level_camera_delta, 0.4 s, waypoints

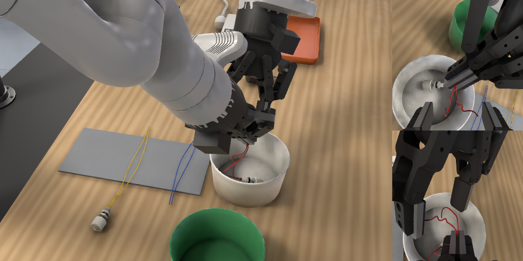R 67 442 488, 42 80 43, 89 -29 -35, 0. L 68 438 538, -20 79 -58, -92 -36 -17, 53. Camera 565, 0 67 75, 100 0 0

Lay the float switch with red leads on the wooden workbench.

R500500500500500500500 L499502499500500499460
